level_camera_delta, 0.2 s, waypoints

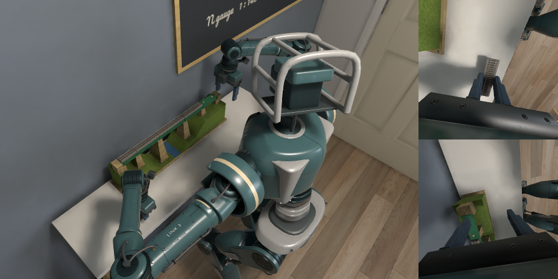R 101 835 1001, 0 100 1, 75 1 -67, 80. L -200 984 512, 0 100 0, 78 0 -62, 23. Base. Camera 1034, 3 75 66, 100 -3 0

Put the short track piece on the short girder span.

R546499521500500499500 L523478540500501500477 B500500500
